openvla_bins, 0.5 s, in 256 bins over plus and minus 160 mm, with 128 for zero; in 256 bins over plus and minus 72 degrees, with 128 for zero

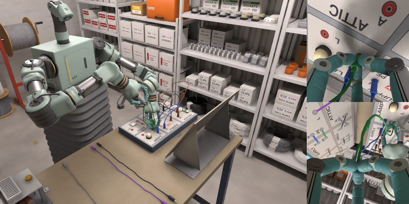R -34 1 1056, 59 51 62, -43 -45 78, 0, tips 0 -9 134, 7 4 133, -6 4 134. L -5 139 1309, 4 98 22, -20 -20 96, 6, tips 0 9 144, 10 -7 145, -11 -8 145. Base. Camera 841, -1 -86 -50

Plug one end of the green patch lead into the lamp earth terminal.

128 128 128 128 128 128 0 128 128 128 128 128 128 128 128 128 128 128 128 128 128 128 13 128 128 128 128 128 128 128 128 128 128 128 128
